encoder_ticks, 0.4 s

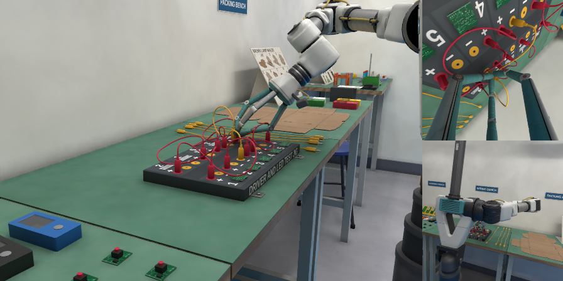R joints 107 45 -106 140 -139 64 -100, 497 -12 864, 63 37 -68, 59 34 73, 2, tips 0 -4 197, 8 2 198, -9 2 198. Torso joints 251. Base. Camera 107 947 1102, 42 -87 -25, -90 -44 1
3267,2563,847,3643,462,2774,913,2,0,-4,197,8,2,198,-9,2,198,251,0,0,2048

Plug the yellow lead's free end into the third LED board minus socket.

3271,2573,830,3627,453,2743,900,0,0,1,195,-4,-2,193,3,-2,194,253,0,0,2048
